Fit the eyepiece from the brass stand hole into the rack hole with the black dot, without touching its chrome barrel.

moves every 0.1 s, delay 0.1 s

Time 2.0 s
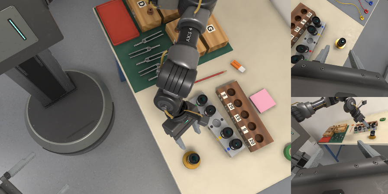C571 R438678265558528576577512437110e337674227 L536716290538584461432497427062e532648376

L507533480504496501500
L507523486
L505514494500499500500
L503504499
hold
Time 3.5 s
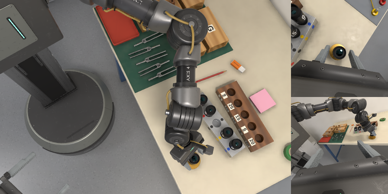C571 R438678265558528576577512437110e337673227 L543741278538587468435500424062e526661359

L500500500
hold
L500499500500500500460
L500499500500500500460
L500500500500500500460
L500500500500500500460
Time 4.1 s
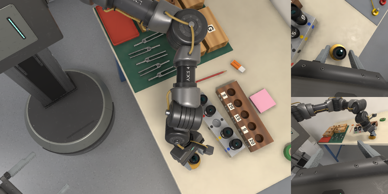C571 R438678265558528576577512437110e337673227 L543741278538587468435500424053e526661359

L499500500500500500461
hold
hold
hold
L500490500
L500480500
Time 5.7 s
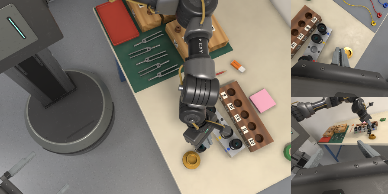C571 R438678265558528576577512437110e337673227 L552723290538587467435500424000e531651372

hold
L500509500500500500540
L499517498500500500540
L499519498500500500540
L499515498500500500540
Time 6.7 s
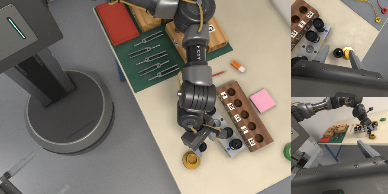C571 R438678265558528576577512437110e337673227 L551731289538587468435500424062e531656371

L498517501
L498520501
L499519500
L500516500
L500512500
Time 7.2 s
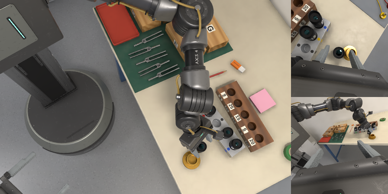C571 R438678265558528576577512437110e337673227 L550739289538587468435500424062e530660370

L499507500
hold
hold
L500500500500500500460
L500500500500500500460
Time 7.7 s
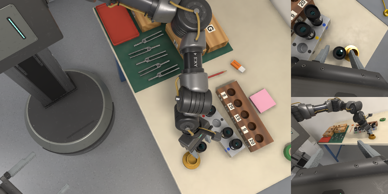C571 R438678265558528576577512437110e337673227 L550742289538587468435500424062e529662370

L500500500500500500460
L500499500500500500460
L500499500500500500490
L500499500500500500490
L500499500500500500490
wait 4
L499492500
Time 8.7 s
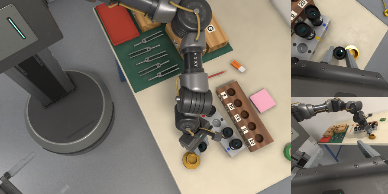C571 R438678265558528576577512437110e337673227 L551742289538587468435500424037e529662370

L499484500
L500479501
L500476501
L501471501
L501469501
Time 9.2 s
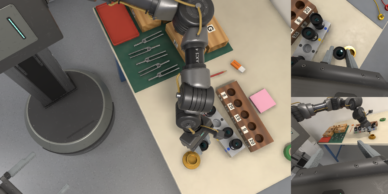C571 R438678265558528576577512437110e337673227 L550734289538587467435500424037e530658371

L502474502
L501483503
L501492502
hold
hold
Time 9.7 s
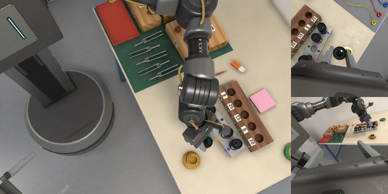C571 R438678265558528576577512437110e337673227 L551723290538587468435500424037e531652372

L500499500
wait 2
L507499509
L514499519
L520499528e506497529
L523499532e506496533
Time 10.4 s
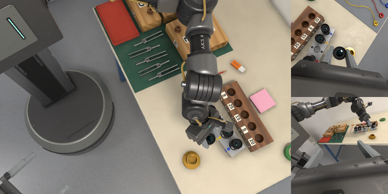C571 R438678265558528576577512437110e337673227 L554723294538587468435500424037e532652377

L525500534e505496535
L524503532
L518514524
L512527516
L506527508
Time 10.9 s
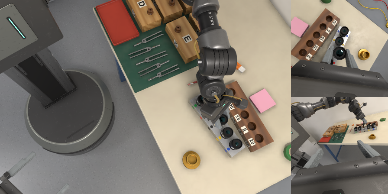C571 R438678266558528576577512437110e337673227 L566725311538587468435500424037e534651393

L501520502
L499510500
hold
hold
L500499500
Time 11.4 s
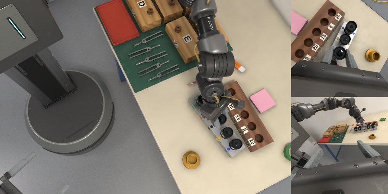C571 R438678265558528576577512437110e337673227 L568735313538587468435500424037e533656394

L500500500
L500502500
L500504500
L500506500
L499508500
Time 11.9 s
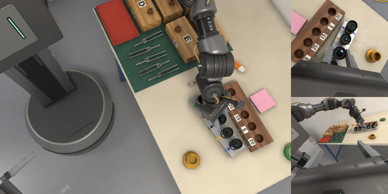C571 R438678265558528576577512437110e337673227 L568736313538587468435500424037e533656394

L499510500
L500511500
L500509500
L500507500
hold
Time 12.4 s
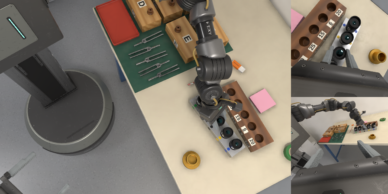C571 R438678265558528576577512437110e337673227 L568741313538587468435500424037e533659393

L499501501
hold
hold
L500501500500500500517
hold
hold
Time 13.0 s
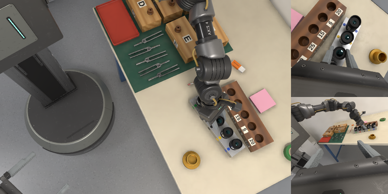C571 R438678265558528576577512437110e337673227 L568741313538586467435500424041e533659393

L500501500
hold
hold
hold
L500487500
L500474500
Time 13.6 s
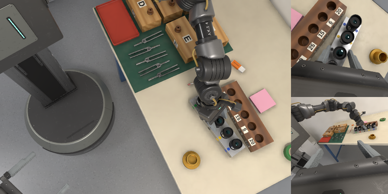C571 R438678265558528576577512437110e337673227 L568742313538587468435500424054e533660393

L497462502
L493456506
L485459514
L478466520
L479477519
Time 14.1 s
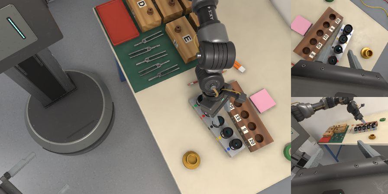C571 R438678265558528577577512437110e337673227 L564723316538586467435500424054e534651399

L485486514
L492494507
L497499502
hold
hold
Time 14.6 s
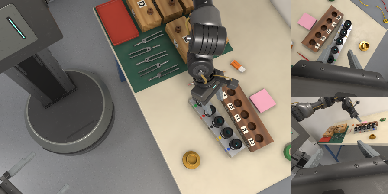C571 R438678265558528576577512437110e337673227 L557715322538586467435500424054e533648404

hold
hold
hold
L500500500
hold
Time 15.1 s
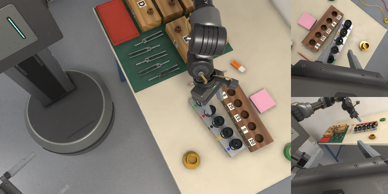C571 R438678265558528576577512437110e337673227 L557716322538587468435500424054e533648404

hold
hold
hold
hold
hold
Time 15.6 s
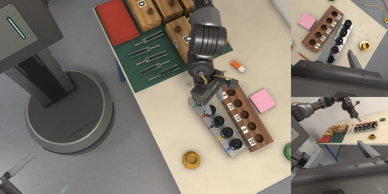C571 R438678265558528576577512437110e337673227 L557716322538587468435500424054e533648404

done
